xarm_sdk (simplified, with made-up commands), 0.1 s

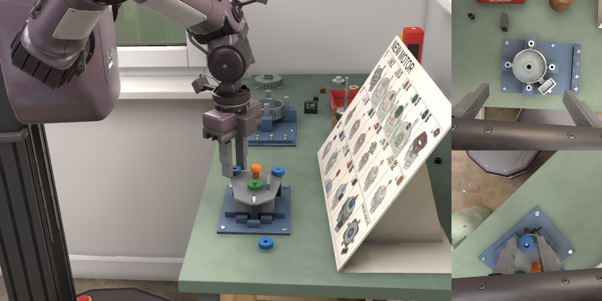R 380 -213 69, 0 0 -100, 69 72 0, 30. L 429 167 146, 29 -5 -95, -16 -99 0, 110. Base. Camera 363 -1192 571, 0 90 -43, 100 -2 -4
right.set_servo_cartesian([380.2, -213.2, 69.4, -179.9, 0.1, 136.2])
right.set_gripper_position(229)
left.set_servo_cartesian([428.7, 167.4, 146.1, 179.8, -17.4, -9.0])
left.set_gripper_position(850)
base.move(0.0, 0.0, 0.0)

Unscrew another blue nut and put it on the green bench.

right.set_servo_cartesian([380.1, -213.2, 69.3, -179.9, 0.1, 129.9])
left.set_servo_cartesian([428.7, 167.3, 146.1, 179.8, -17.3, -9.0])
base.move(0.0, 0.1, 0.0)
